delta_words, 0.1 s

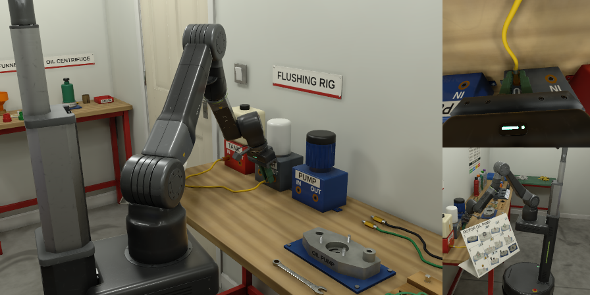R 153 601 1518, 29 94 19, -55 0 84, 15. Base. Camera 651, -1 30 95, 100 3 0

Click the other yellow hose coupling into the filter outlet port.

R left 1 down 1 near 2 tipaway 0 open 23 B500500500
